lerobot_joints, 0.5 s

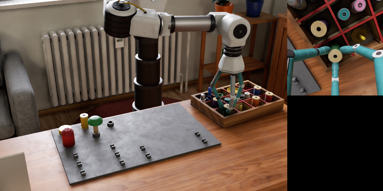R joints 74 23 -90 97 72 -86 45, 579 -17 896, 2 1 -100, 86 50 2, 22, tips 0 -17 199, 15 9 199, -15 9 199. Torso joints 438. Base. Camera 1405 -830 1534, -77 44 -46, 50 87 -1
{"j1.pos": 73.8, "j2.pos": 22.9, "j3.pos": -89.6, "j4.pos": 97.2, "j5.pos": 72.4, "j6.pos": -85.8, "j7.pos": 44.8, "grip.pos": 13, "thumb_x.pos": 0.0, "thumb_y.pos": -17.3, "thumb_z.pos": 198.7, "index_x.pos": 14.9, "index_y.pos": 8.8, "index_z.pos": 198.7, "middle_x.pos": -14.9, "middle_y.pos": 9.1, "middle_z.pos": 199.0, "t1.pos": 438.2, "forward.pos": 0.0, "left.pos": 0.0, "turn_left.pos": 0.0}

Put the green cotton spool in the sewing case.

{"j1.pos": 73.7, "j2.pos": 22.9, "j3.pos": -89.6, "j4.pos": 97.2, "j5.pos": 72.3, "j6.pos": -85.7, "j7.pos": 44.9, "grip.pos": 17, "thumb_x.pos": 0.0, "thumb_y.pos": -22.1, "thumb_z.pos": 198.7, "index_x.pos": 18.8, "index_y.pos": 10.8, "index_z.pos": 199.1, "middle_x.pos": -18.7, "middle_y.pos": 11.2, "middle_z.pos": 199.3, "t1.pos": 438.2, "forward.pos": 0.0, "left.pos": -0.1, "turn_left.pos": 0.0}
